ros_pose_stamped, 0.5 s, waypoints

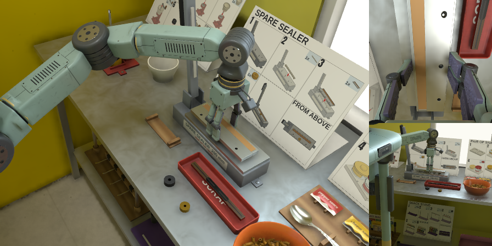R 786 -185 874, 0 0 -100, -100 -4 0, 59. Camera 275 -727 1574, 42 59 -69, 84 -54 5
pose: {position: {x: 0.7856, y: -0.1846, z: 0.8745}, orientation: {x: 0.721, y: -0.693, z: 0.001, w: 0.001}}
gripper: {position: 0.0585}

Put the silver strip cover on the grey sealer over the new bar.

pose: {position: {x: 0.7847, y: -0.1847, z: 0.8629}, orientation: {x: 0.721, y: -0.693, z: 0.001, w: 0.001}}
gripper: {position: 0.0532}
